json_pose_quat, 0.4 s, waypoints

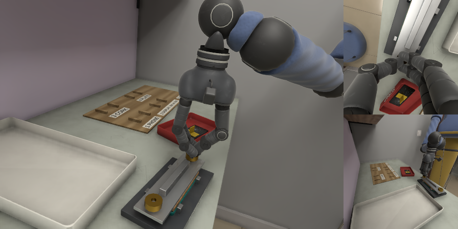R 785 -90 75, 1 -1 -100, 95 -30 1, 0, tips 0 -5 174, 15 4 176, -15 4 176. Base. Camera 919 308 318, -16 -91 -39, -99 13 11
{"arm": {"position": [0.785, -0.090, 0.075], "rotation": [0.005, 0.805, 0.593, 0.002], "gripper": 0.000, "thumb": [0.000, -0.005, 0.174], "index": [0.015, 0.004, 0.176], "middle": [-0.015, 0.004, 0.176]}, "base": [0.000, 0.000, 0.000]}

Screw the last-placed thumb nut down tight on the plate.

{"arm": {"position": [0.787, -0.088, 0.067], "rotation": [0.003, 0.976, 0.220, 0.003], "thumb": [0.000, 0.005, 0.170], "index": [0.015, -0.004, 0.173], "middle": [-0.015, -0.004, 0.174]}}
